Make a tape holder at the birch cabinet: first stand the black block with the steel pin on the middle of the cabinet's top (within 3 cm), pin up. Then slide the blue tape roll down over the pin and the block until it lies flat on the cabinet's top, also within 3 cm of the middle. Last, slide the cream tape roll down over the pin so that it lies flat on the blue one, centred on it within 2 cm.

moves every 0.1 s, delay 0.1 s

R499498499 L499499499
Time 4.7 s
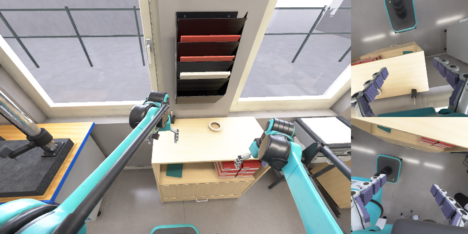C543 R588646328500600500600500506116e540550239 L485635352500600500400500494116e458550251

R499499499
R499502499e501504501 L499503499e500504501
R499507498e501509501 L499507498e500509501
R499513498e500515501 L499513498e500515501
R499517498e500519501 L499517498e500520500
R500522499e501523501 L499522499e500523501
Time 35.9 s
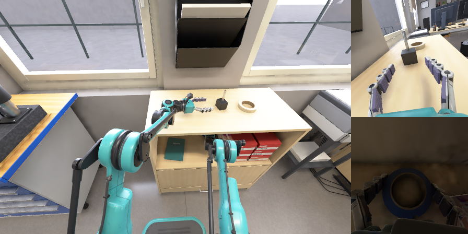C543 R573735458514568572598500480110e555627335 L549623414594516531532500405085e469571299

R500498499500500500490
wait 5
R497490491
R495483481
R493478464
R492479452
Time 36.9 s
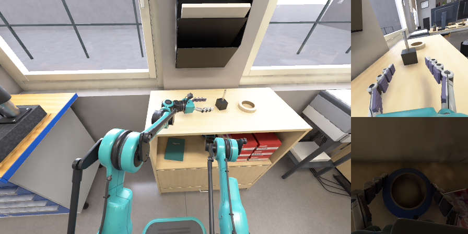C543 R572732454514568572598500480110e555624334 L549623414594516531531500405085e468571299

R491480442
R491480439
R491476439
R491470442
R491463446
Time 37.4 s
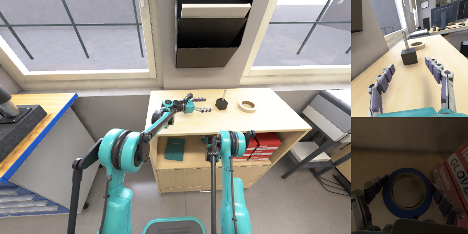C543 R569724431514568572598500480110e554606330 L549623414594516531531500405085e469571299

R492457450
R492453452
R493452454
R493452454
R493452454
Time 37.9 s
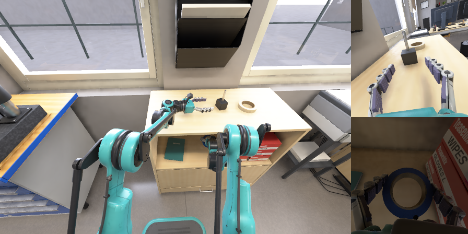C543 R567706410514568572598500480110e553586319 L549622414594515531531500405085e469571299

R492453453
R492454452
R492455451
R492456450
R492458447
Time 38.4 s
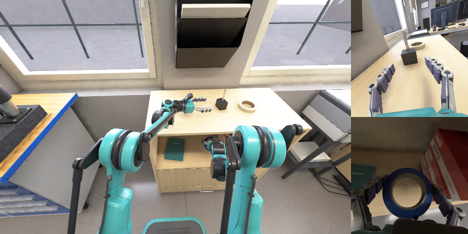C543 R564688391514568571598500480110e550567300 L549623414594515531531500405085e469571299

R492459443
R491461440
R491461439
R491460442
R492457447
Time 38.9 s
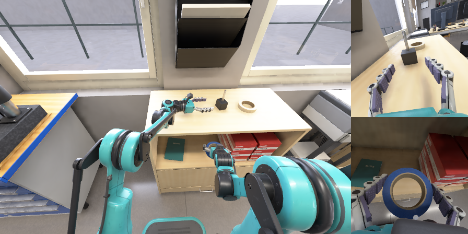C543 R561671367514569571598500480110e547552270 L549623414594515531531500405085e469572300

R493453457501499499500
R495447467501498499500
R496440478501497500500
R497433486501496500500
R499429495502496500500
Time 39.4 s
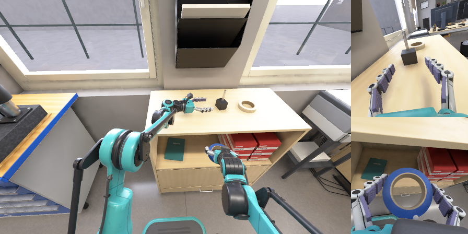C543 R559651352513569571598500482110e543554222 L549622414594515531531500405085e469572300

R501426503502496500500
R503428514502495500500
R505430525501494500500
R508436536501493500500
R510442546501493500500
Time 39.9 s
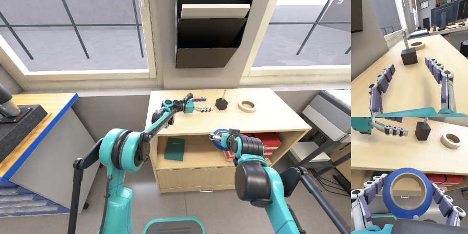C543 R560622356507569572599500490110e539561205 L549622414594515531531500405085e469572300

R512449552501493500500
R513455556501493499500
R513459559501493499500
R513462561501494500500
R513466563501494500500
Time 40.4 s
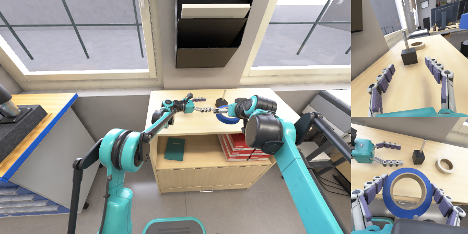C543 R564603378500569572600500500110e540553225 L549623414594516531532500405085e469572300

R512472564501494500500
R511479566502494500500
R510487568502494500500
R509493567501494500500
R508498562501495500500
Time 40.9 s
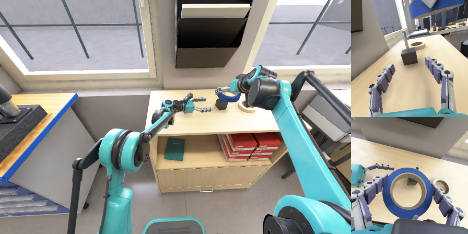C543 R569594406493569572600500509110e546550253 L549623414594516531532500405085e469571300

R506500553501496500500
R504500543501497500500
R502499530
hold
R500499505
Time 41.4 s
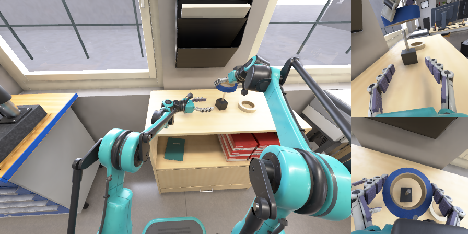C543 R571594426489569572599500514110e552554275 L548623414594516531532500405085e468571299

hold
hold
hold
L512503504499500501500
L525508508499501503500
L537513512499501504500
